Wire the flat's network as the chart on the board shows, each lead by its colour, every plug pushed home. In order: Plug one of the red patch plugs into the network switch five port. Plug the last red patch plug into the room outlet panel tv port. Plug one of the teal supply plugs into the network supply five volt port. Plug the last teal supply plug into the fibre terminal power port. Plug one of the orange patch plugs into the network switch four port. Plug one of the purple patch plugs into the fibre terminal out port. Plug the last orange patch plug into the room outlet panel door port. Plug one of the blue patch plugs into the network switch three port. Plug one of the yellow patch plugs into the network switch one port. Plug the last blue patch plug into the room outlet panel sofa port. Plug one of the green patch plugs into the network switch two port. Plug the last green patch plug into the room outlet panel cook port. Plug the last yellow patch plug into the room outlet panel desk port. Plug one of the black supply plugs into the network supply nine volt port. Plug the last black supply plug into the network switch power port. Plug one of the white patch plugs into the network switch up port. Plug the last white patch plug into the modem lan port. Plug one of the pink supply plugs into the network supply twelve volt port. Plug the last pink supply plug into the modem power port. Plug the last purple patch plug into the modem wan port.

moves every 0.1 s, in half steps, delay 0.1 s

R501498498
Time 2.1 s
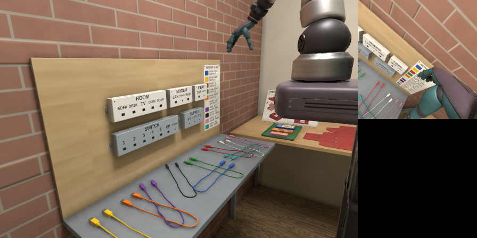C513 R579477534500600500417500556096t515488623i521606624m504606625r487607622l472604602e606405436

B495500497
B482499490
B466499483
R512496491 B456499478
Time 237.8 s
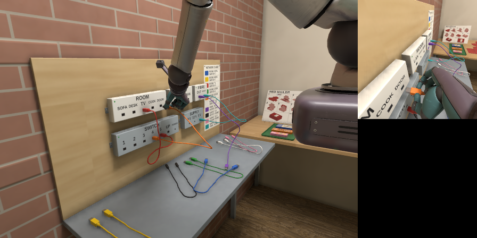C513 R487540470447577536556500583003t516534607i518559610m506545563r490543556l478542551e521438371

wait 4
R499498502496508498500
R496498503494518495500
R493496505492526494500
R493498505491528491500
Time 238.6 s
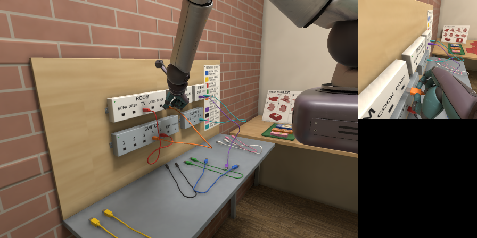C513 R486540470450578537560500580003t516534607i518559610m506545563r490543556l478542551e524435377

R492498503492522494500
R492498503
R496498505493504501500
R496498507492500503500
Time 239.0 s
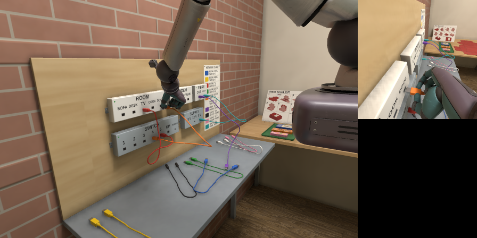C513 R485540471457581539568501573003t516534607i518559610m506545563r490543556l478542551e526434383

R502502510489500504500
R504504511487504503500t505525482i507472477
R503502508488510497500
R500496504488518488500
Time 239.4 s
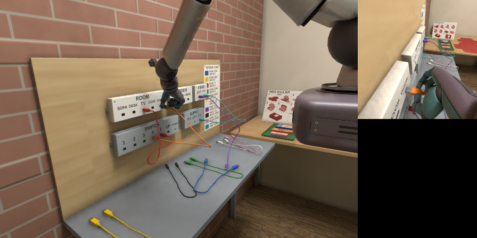C513 R484540472456583535569506572003t515535606i518559610m506545563r490543556l478542551e529433387

R496492500493520483500
R495492497495518482500
R496494498498512486500
hold
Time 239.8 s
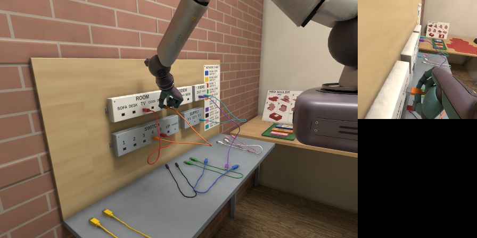C513 R484539471466587536575503566003t515535606i518559610m506545563r490543556l478542551e529434390

hold
hold
hold
hold
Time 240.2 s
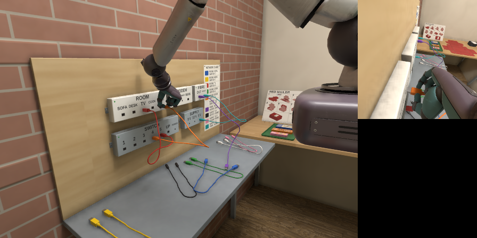C513 R483539471469588536577501564003t515535606i518559610m506545563r490543556l478542551e528435390

hold
hold
hold
hold
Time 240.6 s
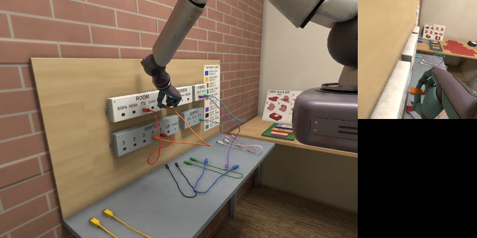C513 R483539471469588536577501564003t515535606i518559610m506545563r490543556l478542551e528435390

hold
hold
hold
hold
R500498504499500497500
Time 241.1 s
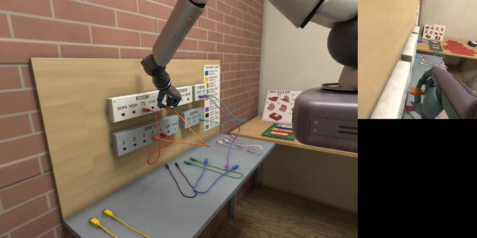C513 R483539471469588536577501564003t515535606i518559610m506545563r490543556l478542551e528435390

R497498505499498493500
R496498509
R493498510t507525482
hold
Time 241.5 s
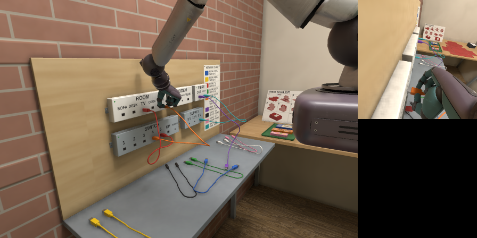C513 R483539471471589535576499565003t515535606i518559610m506545563r490543556l478542551e528436391

hold
hold
R499500506
hold
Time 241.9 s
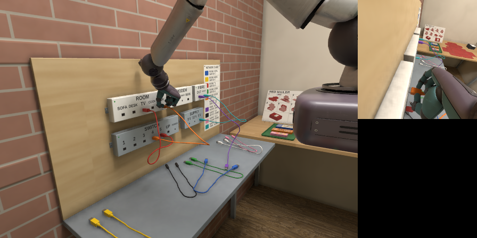C513 R482539472472589535576499565003t516534607i518559610m506545563r490543556l478542551e528436391

hold
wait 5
R501500503t505518489i505480486
R504500502t501504498i501494498
Rt500499500i500501500
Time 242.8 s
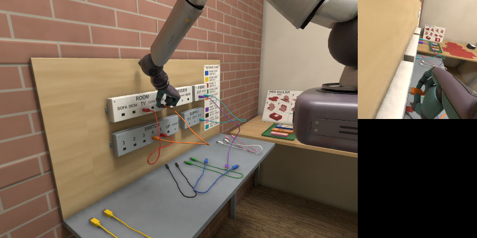C513 R482539472472589535576499565003t516534607i518559610m506545563r490543556l478542551e528436391

R504500500t500496500i500504500
R505500498503492504500t500494500i499508500m500500501r500500501l500500501
R511500496505484507500t501491500i499509499m500499505r500500503l500499504e502486479
R516500490508478511500t501496500i499505498m500500506r500499503l500499503
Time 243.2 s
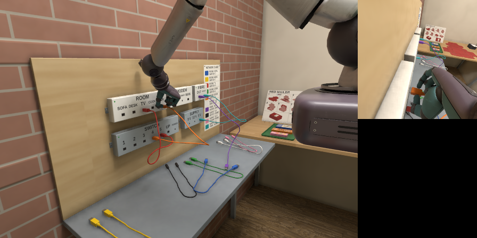C513 R483539472469588535574499567013t516527607i517567609m506545565r490543557l478541552e528435390

R520500486509476513500t501499500m500500506r500498506l501498505
R524502483509476513500i500499499m500500506r500499504l500500503
R526502484507476512500t501501500m500499505r500500504l500500503
R520502486505482509500r500500502l500500502
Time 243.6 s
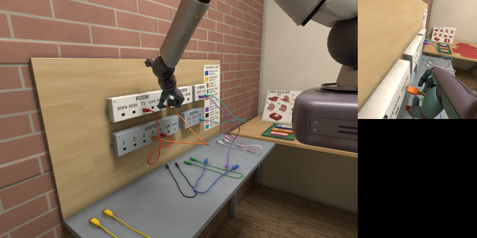C513 R485539470460585535566500575015t517526607i517568608m506544572r490541562l478540557e528432385

Rr500500502
R507500495
Rr500499501l501500501
Rr500499501
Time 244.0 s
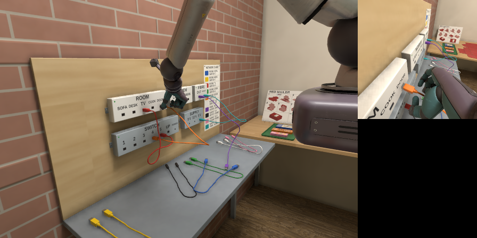C513 R486539468456583534561501579014t517527607i517568608m506544574r490541565l478540559e528431381

Rr500499501l501499501
Rt500505500i500495500
R504500502
R502502501i501495500
Ri501495500
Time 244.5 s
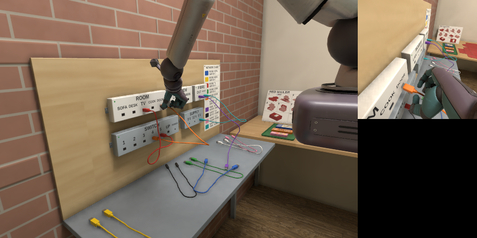C513 R486539468456583534561501579007t517531607i518563608m506544574r490540566l479539560e528431381

Rt500501500i501495500
Rt500502500i500495500
R502498501t500503500i500495500
R501498503t500503500i500495500
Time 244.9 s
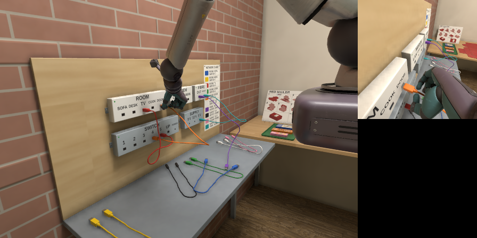C513 R486540468456583534561501579001t517534607i518557608m506544574r490540566l479539560e528431381

Rt500503500i501495500
Rt500503500i500496500
Rt500499499i500499499
Rt501504497i501494497m500500499r500500499l500500499
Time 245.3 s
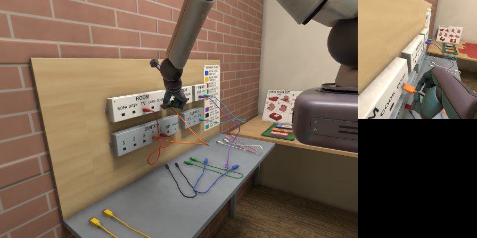C513 R486540469456583534561501579000t517535607i519554609m507544574r490540566l479539560e528431381

Rt501509494i502490493m500500497r500500497l500500497
Rt502512493i503488492
Rt501512494m500500497r500500497l501500497
Rm500500497r500500497l501501497
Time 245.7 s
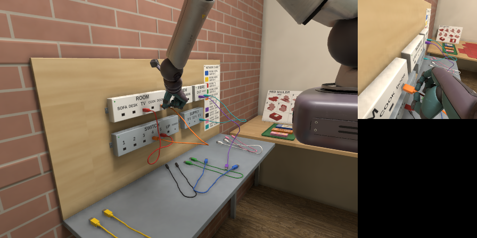C513 R486540469456583534561501579000t518536606i519553608m507544570r490540563l479539557e528431381

R500498500m500500497r500500497
R498498504m500500497r500500497l500500498
R496496509m500500497r500500497l500500498
R489496513
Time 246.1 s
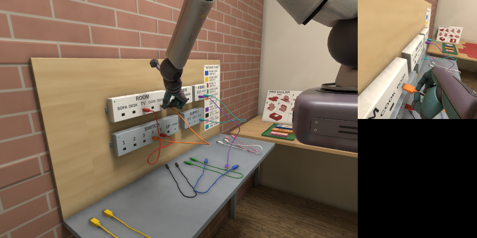C513 R486540469456583534561500579000t517537606i519554608m507544567r491540559l479540553e528432382

R486496515m500500497r500501498l500501498
R480498517
R479498516
R476498517i503487492m500501499r499501499l500501499
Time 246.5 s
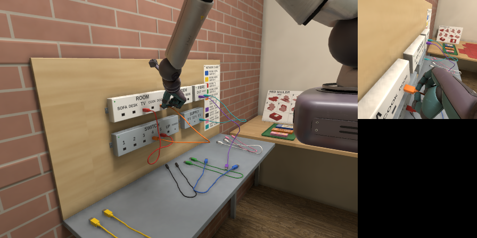C513 R485540471456583534562500579000t516537605i519554608m507544564r491540557l479540552e528432384

R473498518
hold
Rr500502499
hold
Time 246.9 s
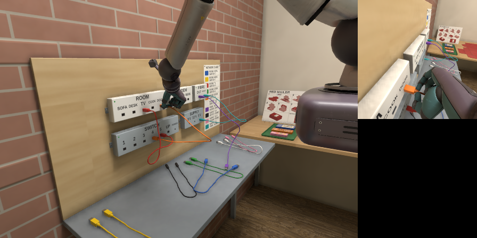C513 R485540471456583534562500578000t516537605i519554608m507545563r490542556l478541551e528433384

hold
hold
hold
R480496513t502509496i502490494r500500501l500500501
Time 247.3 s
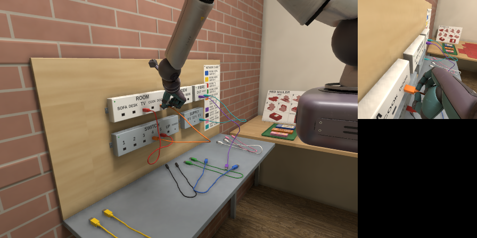C513 R485540471456583534562500578000t516537605i519554608m507545563r490543556l478541551e527433385

R488498510t502501499i500500497m500499505r500499504l500500503
R496498505500500500500t501492501i499511499m500500506r500498508l501498507
R502496501t501490502i498515500m500498508r500499505l500498504
R506494501t500488503i498515502m500500504l500499502
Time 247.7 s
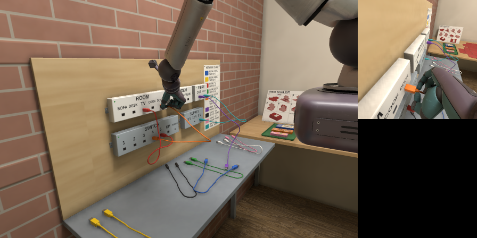C513 R484540470456583534562500579007t517531606i518561605m507544569r490541562l479540556e527433384

R511496501t500493501i498513503r500500502l500500502
R522488491t500497500i500503501m499500503e508486488
R533470478i500499500e519470476
R552454461t500501500i500497500r500500502l501500501e535452461
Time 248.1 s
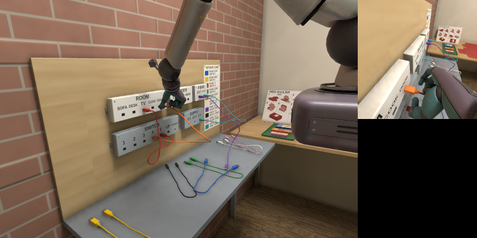C513 R486538470456583534562500578018t517524607i517571608m506543573r490541564l478539558e529431382

R571448446e547438450
R592454431r500499501l500500501e552436439
R606466421r500499501e551440432
R616476414e551446427
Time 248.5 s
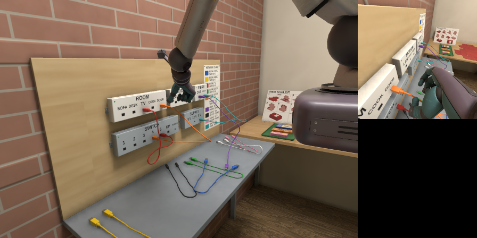C513 R498531460456583534562500579016t517525607i517569608m506543574r490540566l478539559e536421373

R619484411e554450431
R620486410499510502500e559454440
R617488411499520502500e562456450
R609490420499532502500
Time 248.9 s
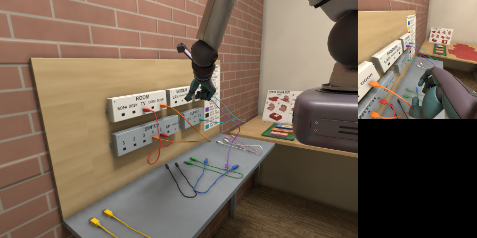C513 R516528446457583536565501576016t517525607i517569608m506543574r490540566l478539559e545413363

R600496433499542502500
R592508454501548503500
R586522475501550503500
R576538499501550503500
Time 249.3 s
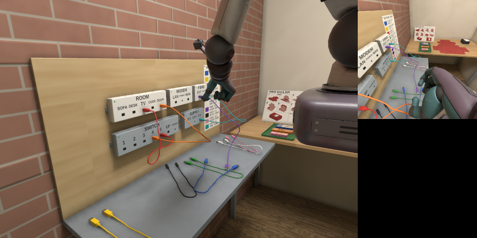C513 R531529438465582545580502559016t517525607i517569608m506543574r490540566l478539559e549411360

R566550519501552503500
R558558535501552503500
R552560543501552503500
R552562548501550503500
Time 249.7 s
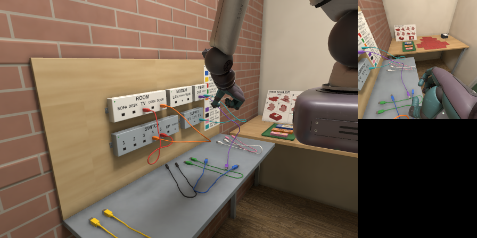C513 R541537442477581554594503535016t517525607i517569608m506543574r490540566l478539559e539418365

R551562550501550503500e438562568
R550562549500550504500e446564574
R548564548500550504500
R546566547500550504500
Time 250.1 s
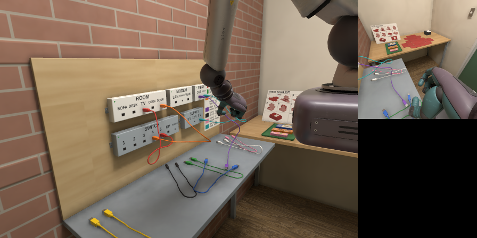C513 R548547450491580559600504509016t517525607i517569608m506543574r490540566l478539559e530427376

R542570545501550503500
R539572544501552503500
R533576543500552504500
R525580539500552504500e508570615
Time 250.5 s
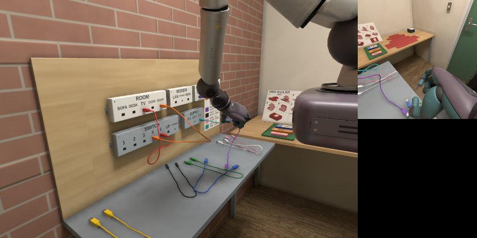C513 R555558457506580560598506481016t517525607i517569608m506543574r490540566l478539559e526438391

R521584535500550504500e523570625
R514588531500550504500e535574629
R508590529500550504500e544578624
R500590522500550504500e549586618
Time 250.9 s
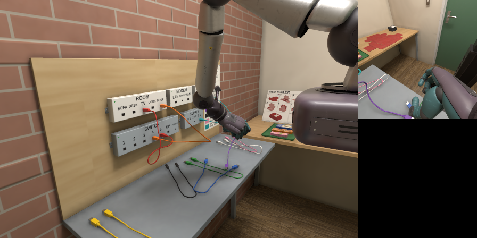C513 R558571462521580556589508456016t517525607i517569608m506543574r490540566l478539559e530449410

R495592520502550505500e553594611
R489594517503548504500e555602601
R488598516503544504500e555612592
R487596514501536503500e551610574
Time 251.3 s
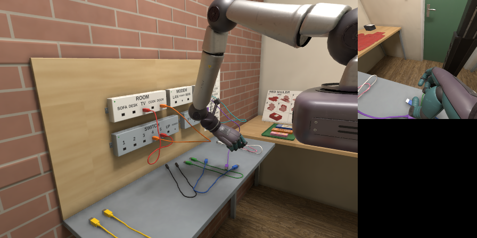C513 R557586465533580550575510434016t517525607i517569608m506543574r490540566l478539559e538464426

R488588512501526503500
R489576508
R490562506
R495540502
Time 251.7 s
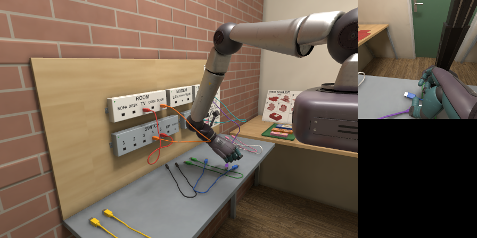C513 R555599467538580546567510426016t517525607i517569608m506543574r490540566l478539559e542479432

R497522501
hold
hold
hold
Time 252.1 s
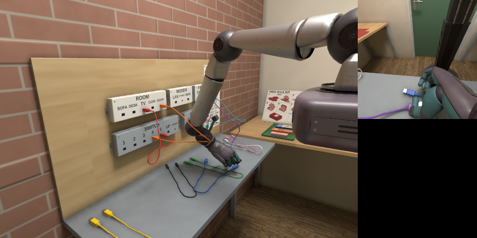C513 R554602467538580546567511426016t517525607i517569608m506543574r490540566l478539559e542482432

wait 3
R501498498
hold
hold
R512514503497502501500
R524528510496504503500
R531544513496504505500
R530550512496504505500
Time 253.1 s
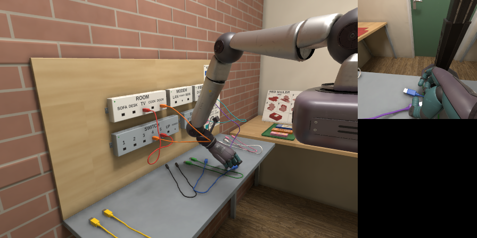C513 R557605468538581544565510425016t517525607i517569608m506543574r490540566l478539559e544485434

R521546508
R513538504
R506524501
hold
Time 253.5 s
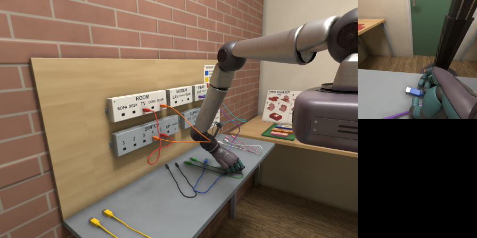C513 R559611469537582543564510424015t518526606i517569608m506543574r490540566l478539559e546491435

Rt499499500
hold
Rt497499501
hold
Rt497498502
R504500497t496498502
R504496495
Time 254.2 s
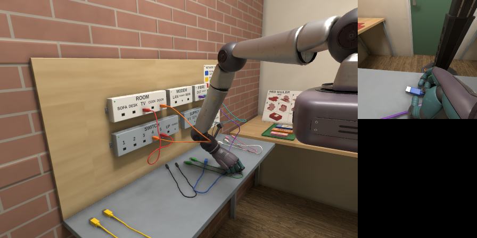C513 R559612469537582543564511424016t519525606i517569608m506543574r490540566l478539559e546491435

R508496493
R511498487
R515500483t497499500
R517500479t498500500
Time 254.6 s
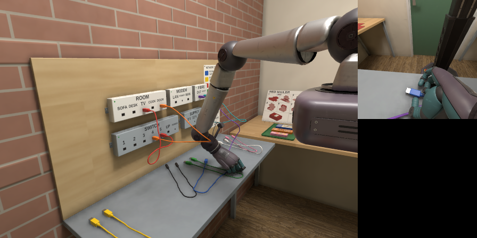C513 R560611469537582543564511424018t516524607i517569608m506543574r490540566l478539559e546489435

R520500478497500496500
R517500479495500491500t499501500
R514504485491500487500t501501499
R507508490490500484500
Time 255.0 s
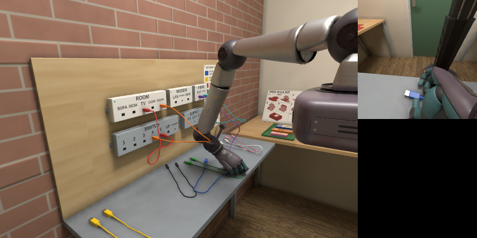C513 R563611466539582542565508424018t515523607i517569608m506543574r490540566l478539559e546490435

R503510495491500487500t501502499
hold
hold
Rt496499500
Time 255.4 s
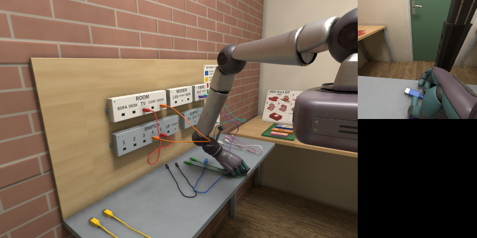C513 R564612465544581539565501424015t519526606i517569608m506543574r490540566l478539559e546494435

Rt498499500
Rt500499500
Rl501499500
hold
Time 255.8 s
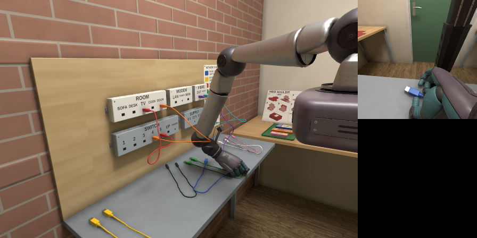C513 R563613465544581538565500424016t517525606i517569608m506543574r490540566l478539559e546494435

hold
hold
hold
hold
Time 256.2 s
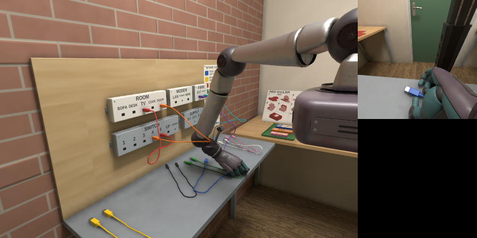C513 R563613465545581538565500424016t517525606i517569608m506543574r490540566l479539559e546495435

hold
Rl500501500
hold
hold
